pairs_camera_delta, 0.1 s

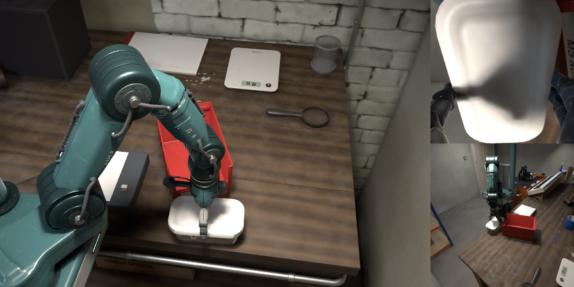R -20 160 995, 1 69 72, 9 -72 69, 91, tips 0 -53 123, 10 52 123, -10 52 124. Camera 897, -1 -69 -72

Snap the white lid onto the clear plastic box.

position x=+0 y=+3 z=+3 rotation rx=-0.3 ry=-0.2 rz=+0.2 grip=-15 thumb thumb_x=+0 thumb_y=+41 thumb_z=-3 index index_x=+0 index_y=-33 index_z=-1 middle middle_x=+0 middle_y=-32 middle_z=+0
